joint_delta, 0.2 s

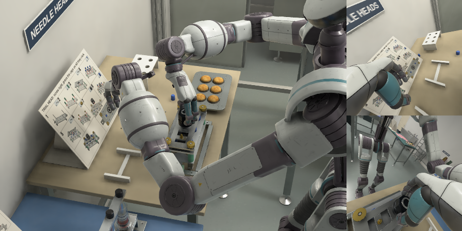R joints 66 46 -62 110 104 -85 -69, 506 -103 174, 2 2 -100, -61 80 0, 58, tips 21 19 153, 33 97 155, 9 97 155. L joints 59 17 -43 94 39 -82 13, 748 -43 193, 0 0 -100, -82 58 0, 38, tips 21 -29 153, 34 -87 154, 9 -87 154. Torso joints 554. Base. Camera 92 1259 1349, 25 -73 -64, -95 -30 -3

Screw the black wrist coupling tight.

R503505493504498515522481t500511500i500489500m500490500 L499500500500500501500499t500500500i499500500m500500500 B500500500
